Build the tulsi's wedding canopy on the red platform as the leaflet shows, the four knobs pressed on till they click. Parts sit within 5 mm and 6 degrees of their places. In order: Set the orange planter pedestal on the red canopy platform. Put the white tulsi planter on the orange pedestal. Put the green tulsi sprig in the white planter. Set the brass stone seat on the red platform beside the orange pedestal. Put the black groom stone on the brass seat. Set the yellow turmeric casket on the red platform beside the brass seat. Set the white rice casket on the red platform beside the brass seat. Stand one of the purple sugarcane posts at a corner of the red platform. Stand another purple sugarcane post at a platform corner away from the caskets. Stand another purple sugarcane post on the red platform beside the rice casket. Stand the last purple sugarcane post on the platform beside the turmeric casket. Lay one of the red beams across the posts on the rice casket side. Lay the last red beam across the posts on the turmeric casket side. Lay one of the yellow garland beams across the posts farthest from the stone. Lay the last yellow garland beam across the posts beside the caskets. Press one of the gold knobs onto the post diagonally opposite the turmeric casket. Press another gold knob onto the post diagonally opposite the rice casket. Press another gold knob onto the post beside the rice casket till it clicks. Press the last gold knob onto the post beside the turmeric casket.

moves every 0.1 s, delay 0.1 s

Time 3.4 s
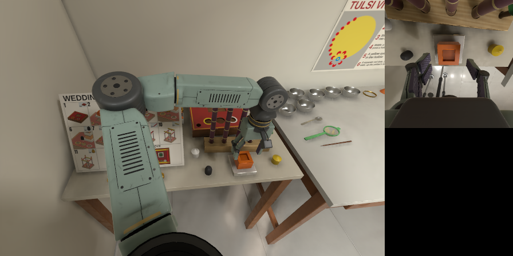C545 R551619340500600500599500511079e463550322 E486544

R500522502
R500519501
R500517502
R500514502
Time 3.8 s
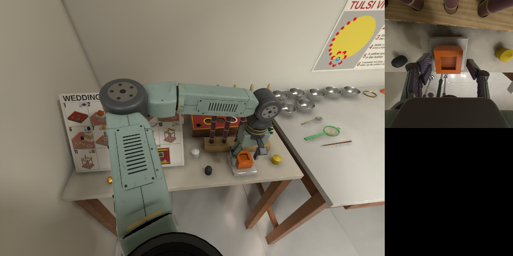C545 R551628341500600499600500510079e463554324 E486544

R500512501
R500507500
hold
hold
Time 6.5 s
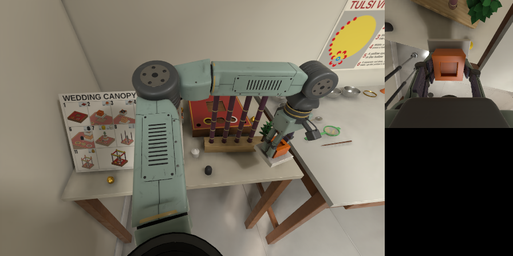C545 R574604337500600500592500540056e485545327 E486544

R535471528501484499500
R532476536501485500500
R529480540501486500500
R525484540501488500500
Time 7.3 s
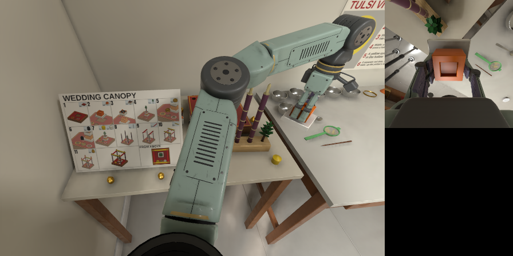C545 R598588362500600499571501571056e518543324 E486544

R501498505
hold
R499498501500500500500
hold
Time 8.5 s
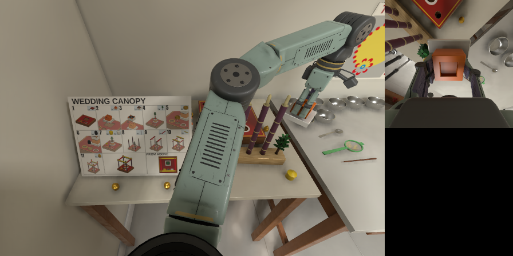C545 R600587366500600501570500572056e521543324 E486544

B559475550
B557476548
B551479543
B543482537
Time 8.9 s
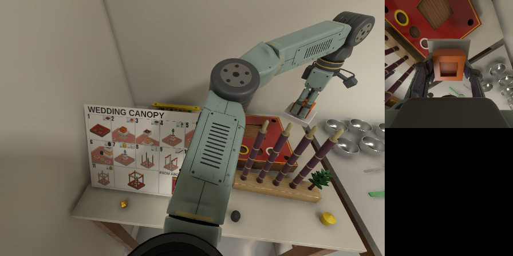C545 R600587366500600500570500572056e523543320 E486544

B531487527
B518492516
hold
hold
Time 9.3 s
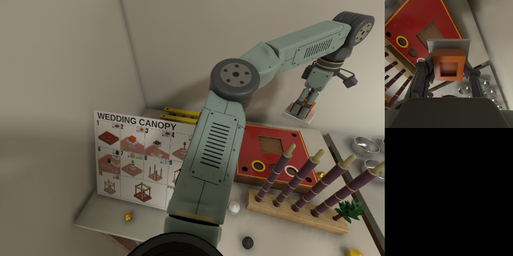C545 R600587366500600500570500572056e522543323 E486544

hold
hold
hold
hold
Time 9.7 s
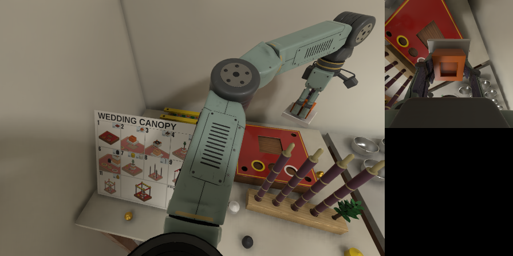C545 R600587366500600500570500571056e522543323 E486544

hold
R495505497500497500500
R489513495500494500500
R484519493500490500500
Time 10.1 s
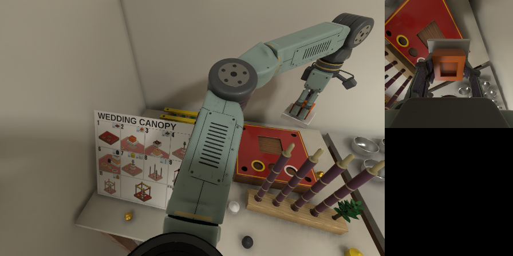C545 R598589365500600501568500573056e520543324 E486544

R482521492499487500500
R480525490499483500500
R479527490500479500500
R479529490500478500500
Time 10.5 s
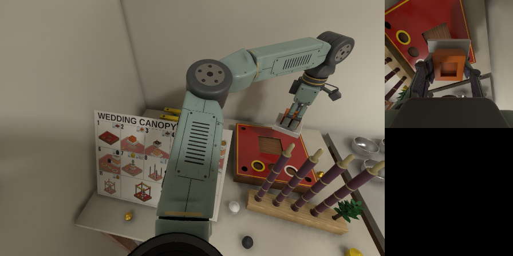C545 R590600361500600500548499588056e506546327 E486544

R481528491499480500500
R485526493499484500500
R488524495500487501500
R493517497500491500500
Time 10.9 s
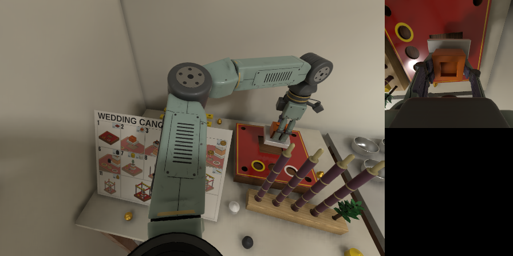C545 R584611358500600500526500596056e499548329 E486544

R496512498500495500500
R498506500500498500500
R500502500
hold
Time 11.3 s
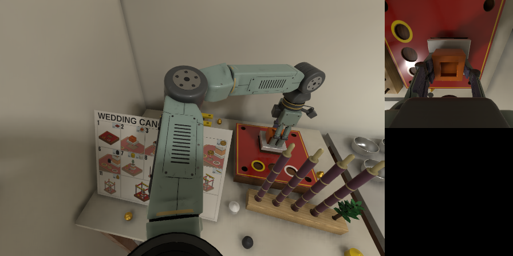C545 R582616358500600500520500598056e496550329 E486544

R501499499500500500500
R500499500
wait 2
R500500500
R501502500500499500500
R501503500
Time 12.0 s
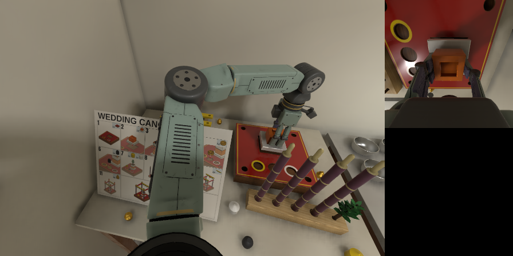C545 R582616358500600500520500598056e497550329 E486544

R501503500
R500503499
R500504499
R499505500
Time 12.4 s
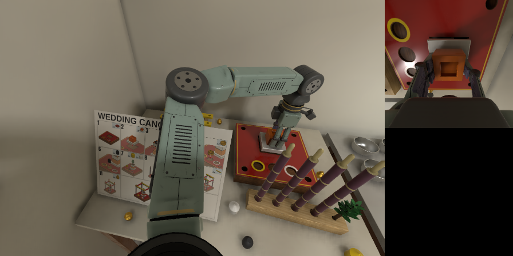C545 R583618358500600500519500598056e497551330 E486544

R500505500
R500505500
R500506499501499500500
hold
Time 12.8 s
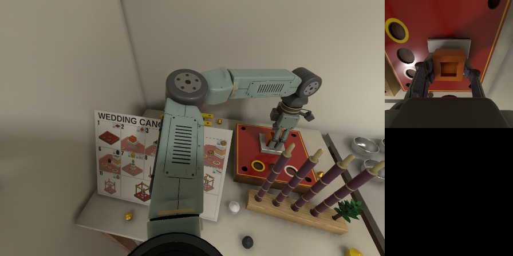C545 R583620358500600499519501598056e497552330 E486544

hold
hold
R500498500
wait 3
R500500500500500500516
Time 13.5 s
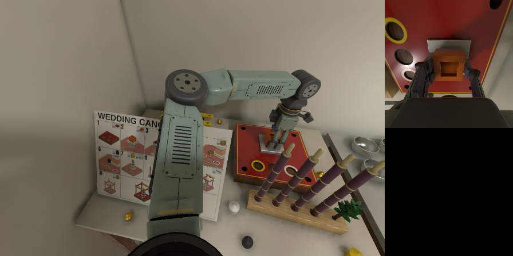C545 R582621358500600500518500598056e496552330 E486544

hold
hold
hold
R500500500
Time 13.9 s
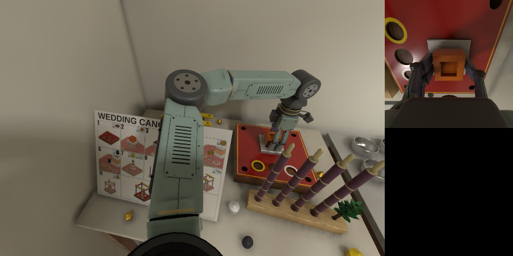C545 R582621358500600500518500598072e497552330 E486544

hold
R500497499
R501490499
R499480499500500501500
R494470500500500503500
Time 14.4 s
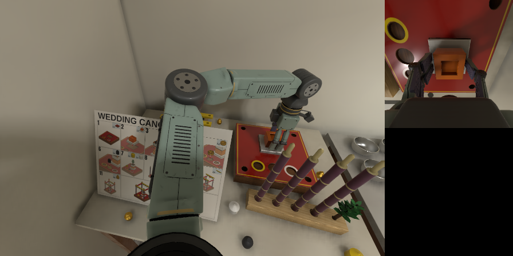C545 R582620358500600500518500598072e497551330 E486544

R483467500501499505508
R466472499501498506500
R451482498501497508500e469493496
R441496499501497510500e463499496
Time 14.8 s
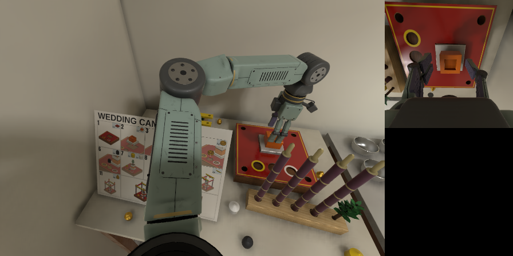C545 R575608357494600501517500599077e493544327 E486544

R438509497501497511500e462501495
R440516493501497510500e463497492
R446519490501498509500
R454520491500498508500
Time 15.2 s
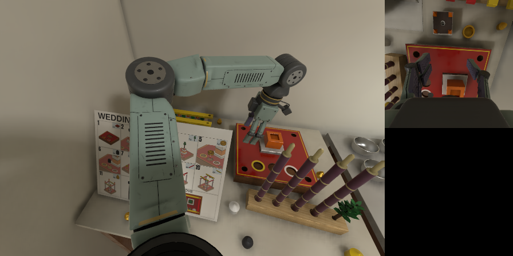C545 R551609356481598503513499599080e477543325 E486544

R466518493500498505500
R476515496500499503500
R486510498500500502500
R494505499
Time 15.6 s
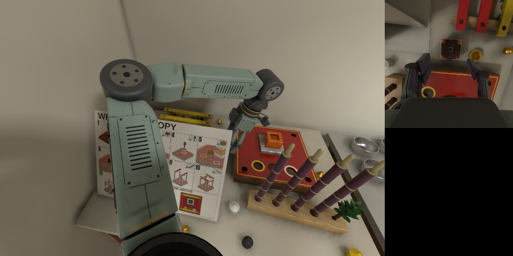C545 R536616353474596504511499599080e467543322 E486544

R497503499
hold
hold
hold
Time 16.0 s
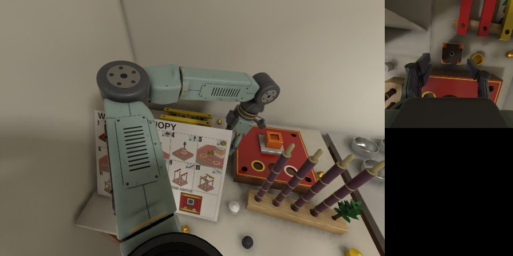C545 R534618352473596503511500599080e466544322 E486544

R499509503500502500500
R497517505499505500500
R495522506499505500500
R495520504500503500500
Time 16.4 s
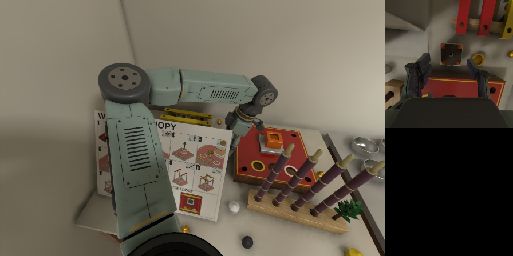C545 R533621354473596504514500599080e466546322 E486544

R495519502
R496517501
R496515501
R497512500
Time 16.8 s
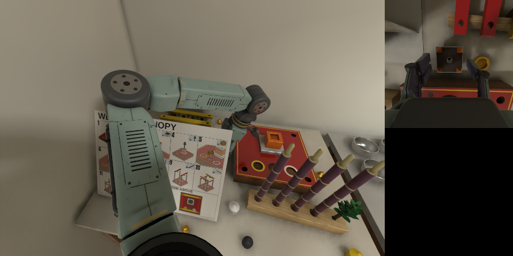C545 R531629355472596504517500599080e465550323 E486544

R498507500
hold
hold
R500500500500500500469
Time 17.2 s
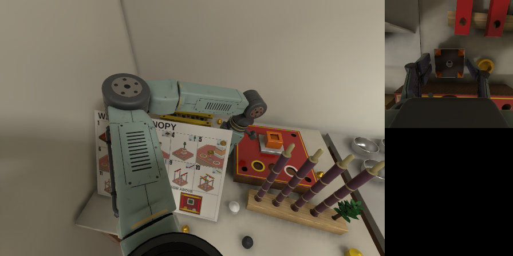C545 R530633355473596504517500599080e464551324 E486544

hold
hold
hold
hold
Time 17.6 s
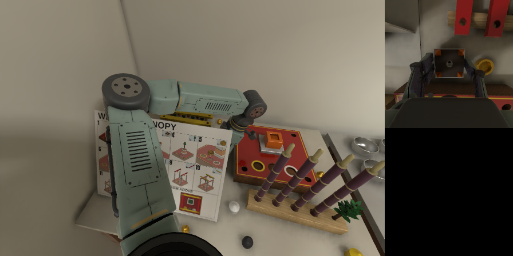C545 R530633355473596504517500599064e464551324 E486544

hold
hold
hold
hold
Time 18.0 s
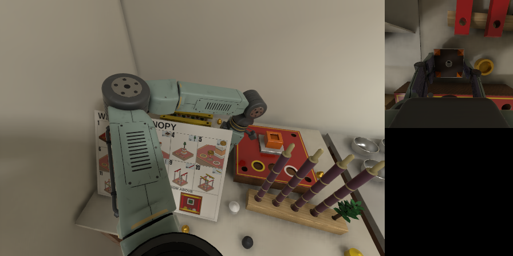C545 R530633355473596504517500599058e464551324 E486544

hold
R501491500
R502481500
R505471501
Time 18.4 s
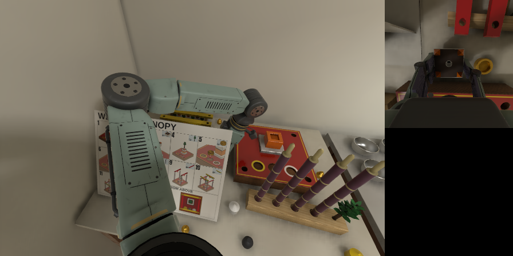C545 R531631355473596504517500599058e464551323 E486544

R511464502
R522459503500501500500
R533457503
R543458504500501500500
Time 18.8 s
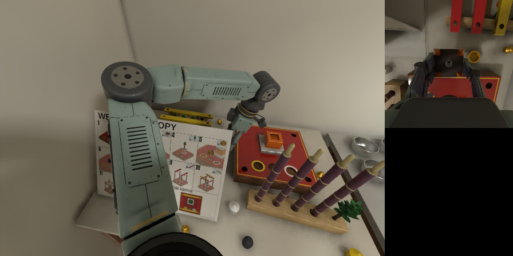C545 R537616356473596504517500598058e468545323 E486544

R550461504
R555466503501501500500
R557472502501502500500
R556483501
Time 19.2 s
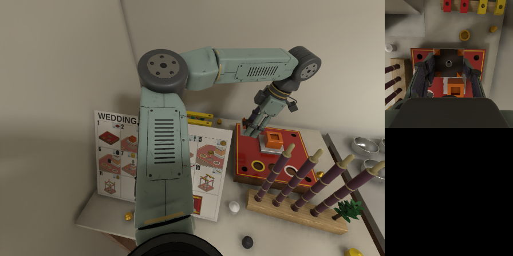C545 R558601357473596505519500598058e486540325 E486544

R554494501
R545507501
R534515501
R522516501
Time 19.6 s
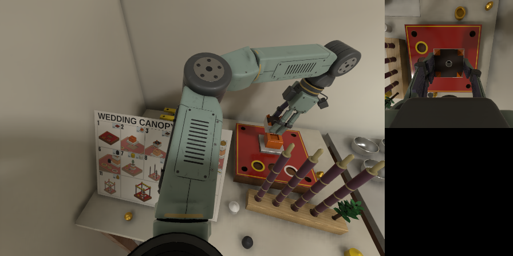C545 R578599357473596505520501598058e508541326 E486544

R512512501
R504507500
R501504500
hold
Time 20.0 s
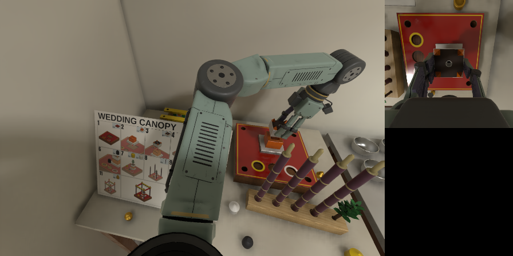C545 R583604357473596505520500598058e514545326 E486544

R500500500
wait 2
R500500500
R499502500
R499503501
R499504501
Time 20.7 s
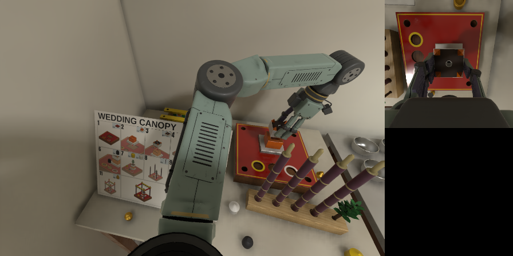C545 R583605357473596505520500598058e514545326 E486544

R500504500
R500505500
R500504500
R500504500
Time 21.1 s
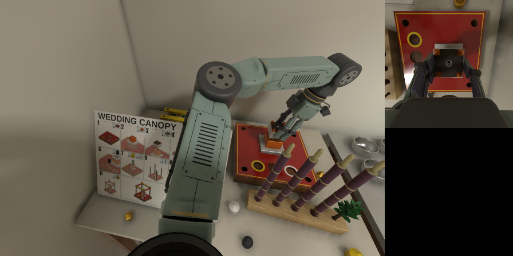C545 R583607358473596505520500598058e513546327 E486544

R500504500
R500505500
R500505500
R500504500
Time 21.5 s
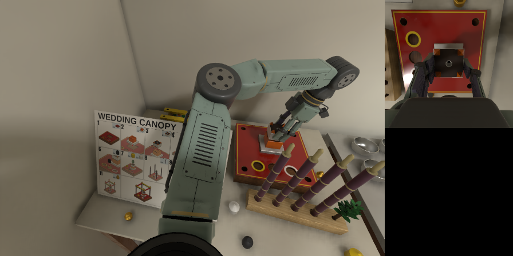C545 R583609358473596505520500598058e513547327 E486544

R500503500
hold
hold
R500500500
hold
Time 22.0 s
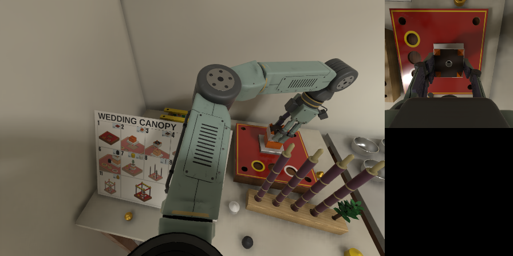C545 R583610358473596505520500598058e514548327 E486544

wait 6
R500500500500500500517
hold
hold
hold
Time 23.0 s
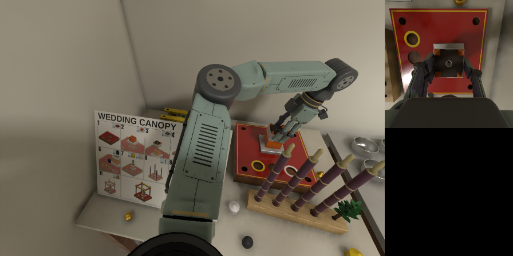C545 R583610358473596505520500598063e514548327 E486544

hold
hold
R500498500
R500491500
R501483499
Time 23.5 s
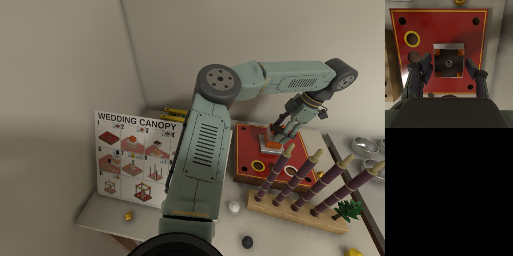C545 R583610358473596505520500598075e514548327 E486544

R504473495
R509466489500500500482
R519465477
R529471465500500501500
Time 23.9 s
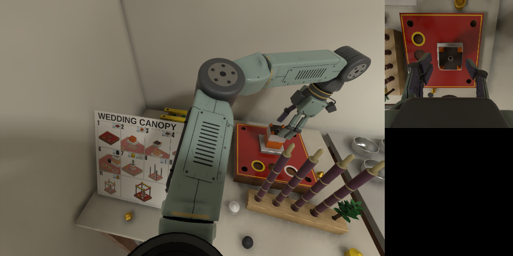C545 R585600356473596505520500598074e515543325 E486544

R538482456500501501500
R543492452501502502500
R541499448
R536503445500502501500
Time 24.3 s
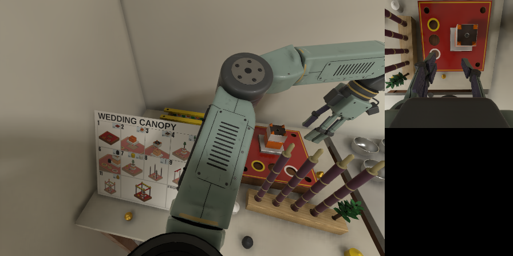C545 R599591339472596506521500598057e528540320 E486544

R525505441500502501500
R516505437500502502500
R510505437500502502500
R506505442500502501500
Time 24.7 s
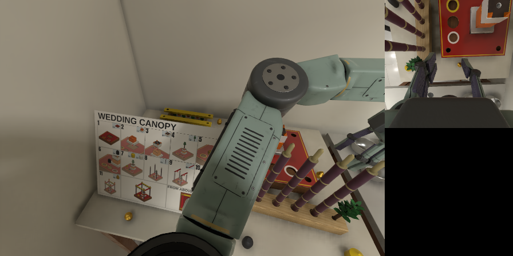C545 R611593314470595508524500597057e539540314 E486544

R504506448
R503505457500501500500
R502504471
R500503482
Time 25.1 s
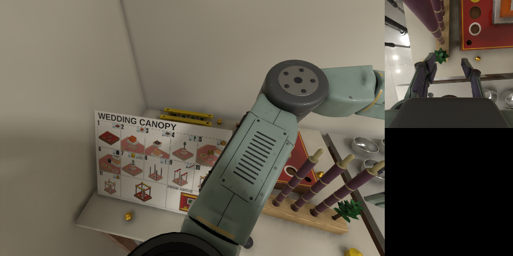C545 R613595293469595509526499597057e544539310 E486544

R499503491
R500502496
hold
hold
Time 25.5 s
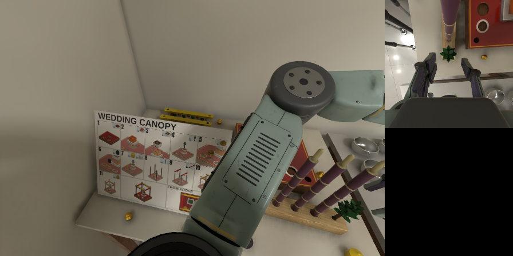C545 R613596287469595509526499597057e546539309 E486544

hold
R496509501499501501500
R493519501
R492523502
